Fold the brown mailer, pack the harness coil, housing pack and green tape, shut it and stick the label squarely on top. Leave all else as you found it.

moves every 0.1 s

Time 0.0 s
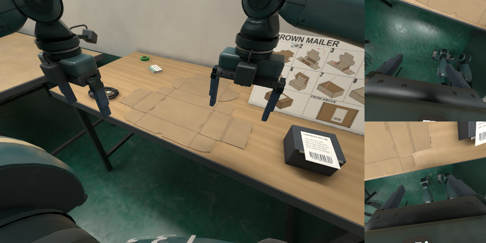C541 R535558329500600501589500454110e586516275 L445562334500600500589500454110e385525292 E527541

hold
R500498500 L500498500
R500493500e500493500 L500493500e500493500
R500486500e500485500 L500486500e500485500
R500479500e500479500 L500479500e500479500
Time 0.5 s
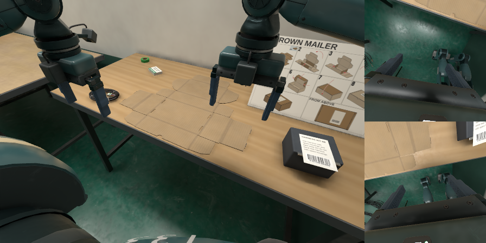C541 R535558329500600501589500454110e586517275 L445561334500600500589500454110e385526292 E527541

R500474500e499477500 L500474500e501480502
R500474500e499477500 L500474500e501481502
R500477500e500478500 L500478500e500481502
R500478500e500478500 L500478500e500479501
R500478500e500478500 L500478500e500477500
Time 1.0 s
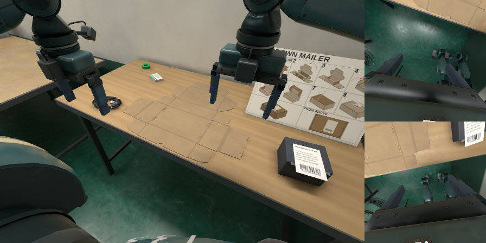C541 R535556329500600501589500454110e586516275 L445560334500600500589500455110e385527293 E527541

R500479500e500479500 L500479500e500478500
R500480500e500479500 L500480500e500479500
R500479500e500479500 L500479500e500479500
R500479500e500479500 L500479500e500479500
R500480500e500479500 L500480500e500478500
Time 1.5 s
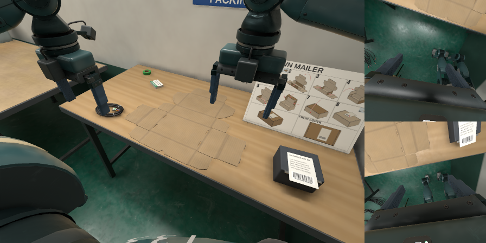C541 R535556329500600501589500454110e586516275 L445560334500600500589500455110e385527293 E527541

R500481500e500480500 L500481500e500478500
R500484500e501481500 L500483500e499478498
R500489500e501486500 L500489500e499481498
hold
hold
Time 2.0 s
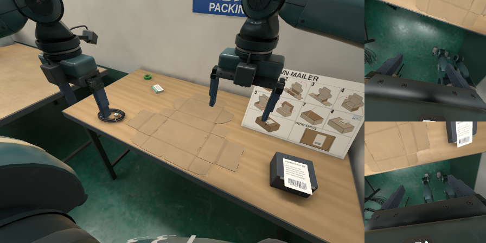C541 R535559329500600501589500454110e586516276 L445562334500600500589500454110e385525292 E527541

hold
L500499500
hold
B500501500
B502504500
B506509499
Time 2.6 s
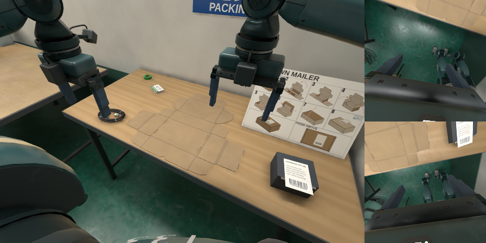C541 R535558329500600501589500454110e586516275 L445561334500600501589500454110e385525292 E527541

B510515498
B513520498
B515525498
B517529497
B520532496
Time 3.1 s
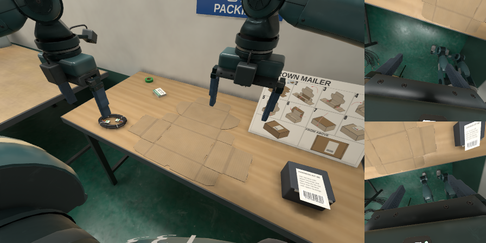C541 R535558329500600501589500454110e587516274 L445562334500600501589500454110e386525291 E527541

B522534496
B523536496
B523538496
B523538496
B523538497
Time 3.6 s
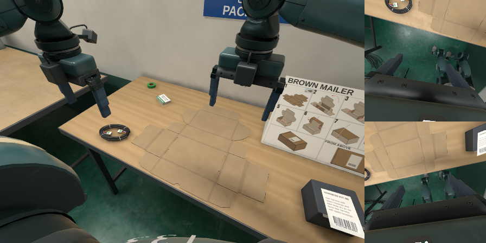C541 R535558329500600501589500454110e588516274 L445562334500600500589500454110e386525290 E527541

B522536497
B521534496
B519530496
B517527497
B514522498
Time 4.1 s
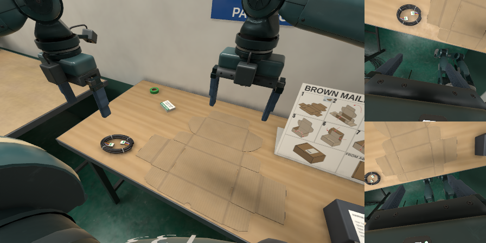C541 R535558329500600500589500453110e587516274 L445562334500600500589500454110e386525291 E527541

B511518498
B508512499
B504507500
hold
hold
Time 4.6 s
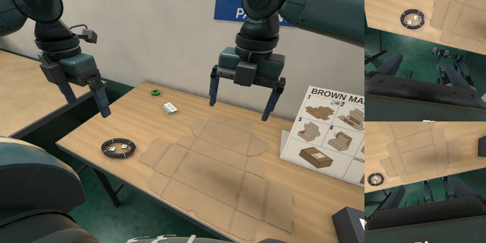C541 R535558329500600501589500454110e586516275 L445562334500600500589500454110e385525292 E527541

hold
hold
hold
E493505
E472520
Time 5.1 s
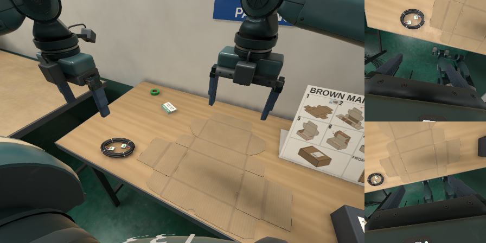C541 R534558330500600501589500455110e586515277 L444561333500600500590500456110e384525291 E527542

E446539
E430551
E435547
hold
hold
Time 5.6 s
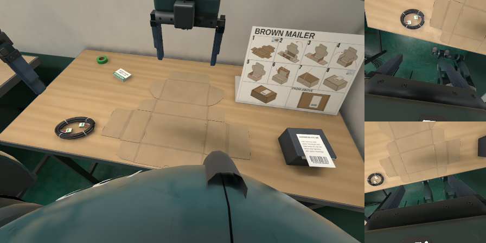C553 R504554337500600501598500482110e569511301 L417557315500600500599500483110e371521258 E510554

hold
hold
hold
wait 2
R504506496500500500460 L503508502500500500460e501496500
R510514492500500500460 L507518504500500500460e501494501
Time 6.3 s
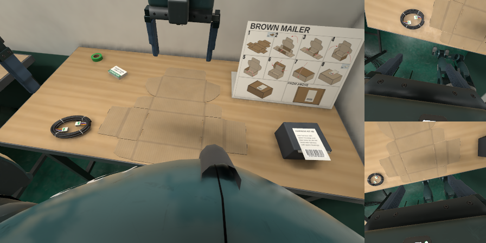C554 R503554337500600501599500483106e569512302 L416558314500600500599500484107e371520256 E509554

R520527485500500500460 L515536507500500500460
R528538479500500500460 L520553509500500500460e498544526
R533546474499500500460 L525567511499500500460e502573533
R535549472499500500460 L527573513500500500460e510579530
R536551471499500500460 L526578512500500500460e516569522
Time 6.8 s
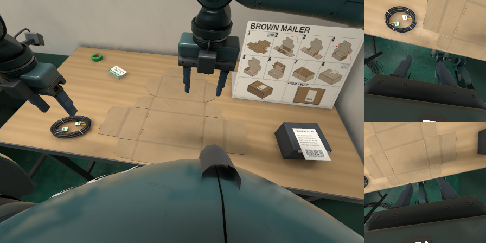C554 R517574326500600500599500483061e588521300 L427586319500600500599500484062e373544268 E509554

R536552470500499500460 L524579511500500500460
R535553471500499500460 L519578509500500501460
R534554473499500500460 L514575506500500501460
R531554475499500500466e527524482 L507563503501500500465e509520499
R527555478e522523483 L502551502501500500500e508519495
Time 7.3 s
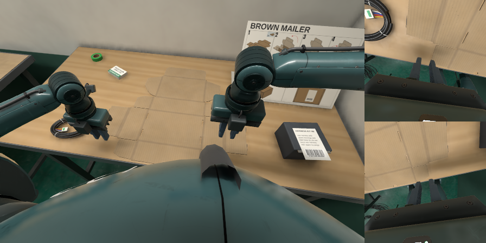C554 R535603311500600500599500484016e606535291 L437625322500600499599500484017e381567272 E509554

R521556482 L499535501
R516558487 L499525500
R509552493 L499514501
R504543497 L499509500
R501531499e495514501
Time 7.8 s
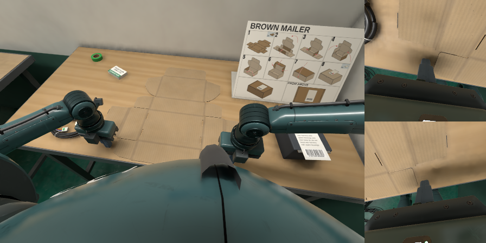C554 R542630305500600500599500484000e610549286 L437637323500600500599500484000e384573270 E509554

R501521500 L500501500
R500512500
R500508500
hold
hold
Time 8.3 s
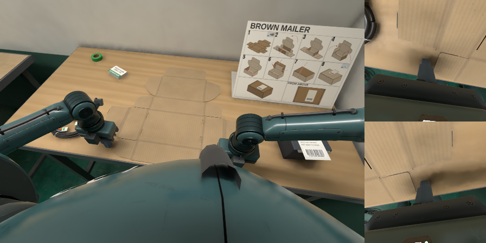C554 R543637305500600500599500484000e609552286 L437637323500600500599500484000e384573270 E509554

hold
L500502500
L499503500
hold
hold
R499502500
R499503500
R500504500
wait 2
R494502505 L506502499
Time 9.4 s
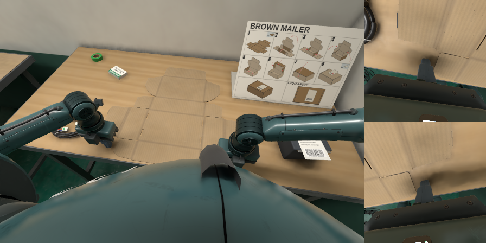C554 R543637305500600500599500484000e609552287 L437637323500600501599500484000e384573270 E509554

R488502508 L512501499
R485502509 L514502499
R488502505 L509502499
R490502503
R491501502
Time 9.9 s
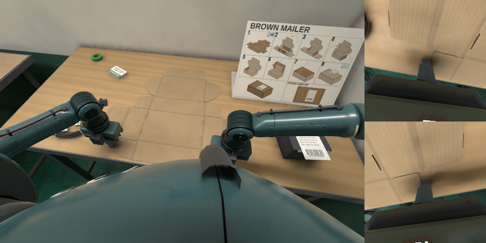C554 R538637308501600500599499484000e604553290 L440637323500600501599500484000e386575271 E509554

R493501502
R496499501
R496496501
R496493501
R495489501501500502500
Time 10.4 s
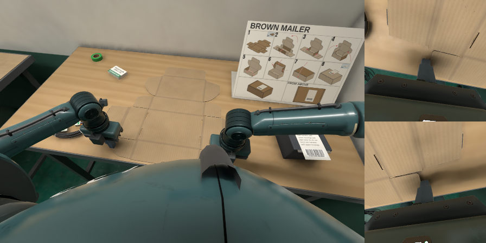C554 R537635308501600500599499484000e604553290 L440637323499600500599501484000e386575271 E509554

R493486501501500503500
R491485502501500506500
R489485502502500510500
R485485503502500513500
R480485503503500515500e510498492
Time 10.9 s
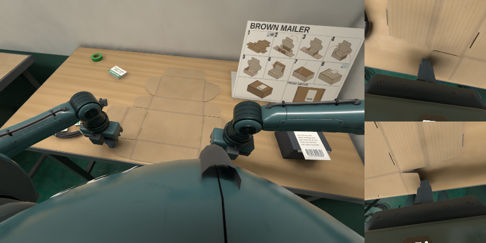C554 R534628309489599502598511483000e608550288 L440637323499600501599501484000e385575271 E509554

R474488504502500515500e504501496
R470492504502500513500e497504501
R470499505501500507500
R473499505
R473503505500500500500
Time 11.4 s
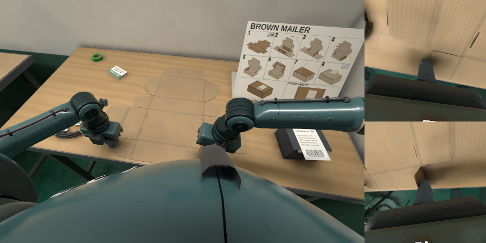C554 R520625311475597504595525484000e605552290 L440637323499600500599501484000e386575271 E509554

R473508505500500498500
R475514504499500495500
R480518503499500492500
R486519502499500491500
R491518502499500491500e472504510
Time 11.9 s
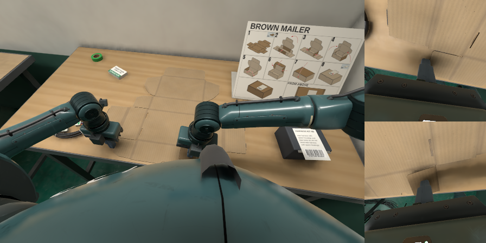C554 R509633313487599503598513483000e589557297 L440637323499600500599501484000e386575271 E509554

R496515501499500492500e477502508 L504502499
R499510501499500493500 L505502499
R501506500499500496500 L507502499
L509501498
L510501498
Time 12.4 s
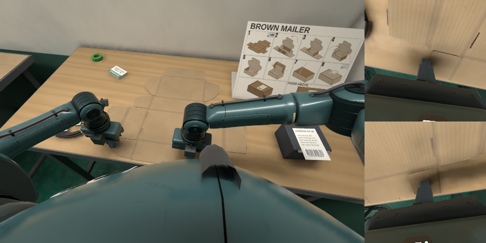C554 R509635313495600501598505483000e582556300 L441637323498600501599502484000e386576272 E509554

R500506500 L509499498499501498500
L509496498
L508493499
L509490499499501496500
L511488499499501495500
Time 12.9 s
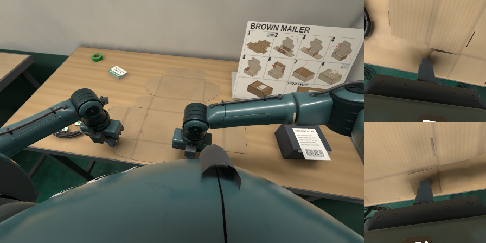C554 R509635313495600501599505483000e582556300 L442634323499600500599501484000e386575272 E509554

L512487498499500492500
L515486498498500489500
L519486497498500486500
L524487497498501484500
L529491496498501484500
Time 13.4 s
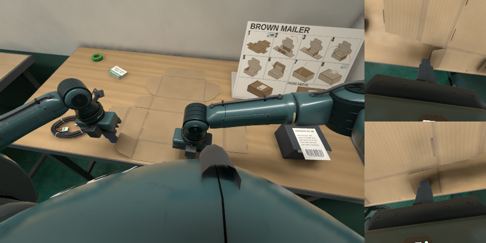C554 R509635313496600501598505483000e582556300 L447625322517599497597483484000e384572272 E509554

L533496495498501486500
L528498496
L526500496
L527504496500500500500
L527509496500500502500
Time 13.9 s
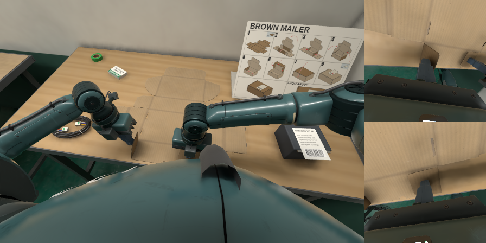C554 R509635313495600501598505483000e581556300 L462626319525597496595475484000e389579274 E509554

L524515496500500505500
L520519497500500508500
L515519498501500509500
L509518499502500509500
L504515499502500508500
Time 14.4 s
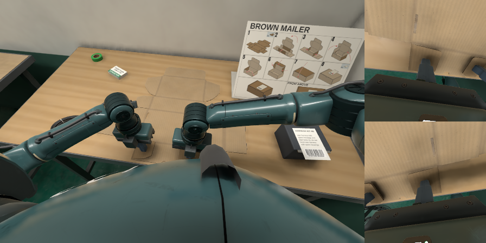C554 R509635313495600501598505483000e581556300 L471634318511599499598489484000e400588279 E509554

L501511501501500507500
R498506501500501500500 L500507503500502504500
R498506502499503500500 L499508506499503502500
R497506503499505500500 L499508510499505500500
R497506504500506501500 L499507512500505500500
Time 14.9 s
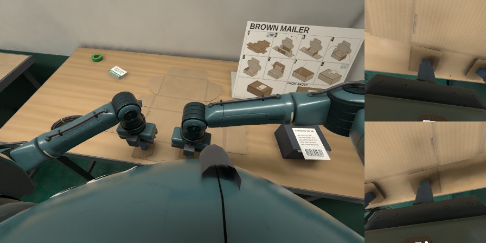C554 R508635314496600501598504478000e580557301 L471635321505600499597495478000e403588282 E509554

R497506504500505501500 L500507511500505500500
R498506503500504501500 L500507509500504500500
hold
hold
hold
R499500501499500500500 L499501502
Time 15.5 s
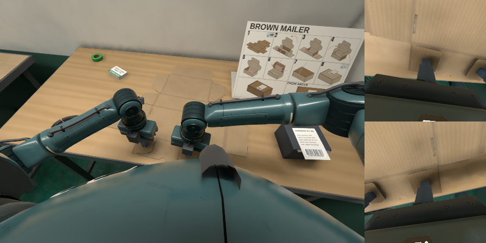C554 R508635315495600502596505474000e580557300 L471635323505600499596495474000e404588284 E509554

R500492501499500499500 L498493502500500501500
R502477501499500498500 L497478503500500502500
R506464501500500497500 L496464504501500503500e498485515
R514461507500500497500 L493461513e492472524
R523466515499500498500 L488465524501500502500e491468525
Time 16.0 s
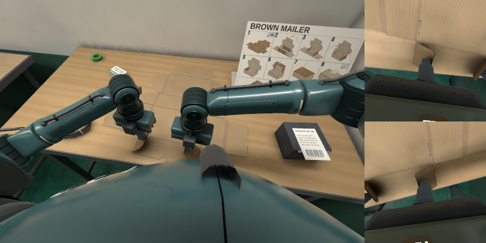C554 R511622316499600501597501474000e583550301 L469623325501600500596499474000e403582290 E509554

R534472525 L482471538e496474521
R541478532 L480478548e502481517
R545488538501500499500 L481488555500500499500
R544497542502500499500 L484497558501500499500
R542507545503500499500 L486507560503500499500
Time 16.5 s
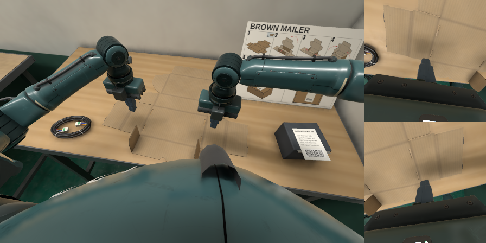C554 R531613332500600501597500474000e596543297 L459613350500600500597500474000e405572299 E509554

R542513548503500499500e507502496 L488513562504500499500
R542517549503500499500e501504499 L489517563504500499500
R540517548504500499500e497507501 L490518562505500499500
R534522541504500499500e493512502 L491523553505500499500
R526526533503500499500e489515503 L492528542
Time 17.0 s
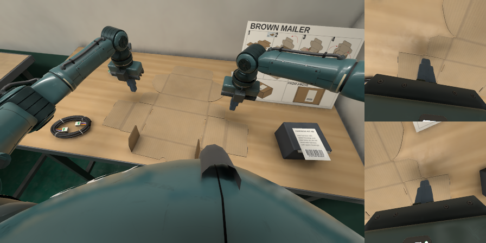C554 R552621356502600507597500474000e596546296 L454621381502600506597499474000e419569310 E509554

R515530520e488517502 L495532526502500500500
R506532508e489517501 L499533512502500500500
R501528502501500500500 L500529503
R499521500 L500523500
R499514500 L500515500
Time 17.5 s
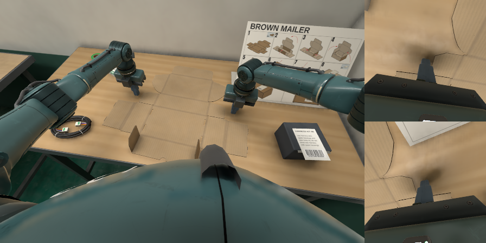C554 R557635362502600508596500474000e591554297 L452636388502600508596500474000e428570313 E509554

R499509500 L500509499
R499504500 L500505500
hold
hold
R493503503 L505503501500499500500
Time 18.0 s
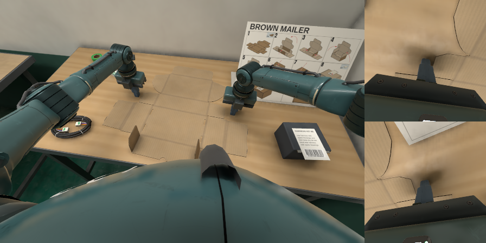C554 R556637362503600509596500474000e590555297 L452637389502600509597500474000e429571313 E509554

R486501505500499500500 L509502502
R483501506 L511502502
R487502504 L509502501
R491501503 L507502500500500499500
R490501502
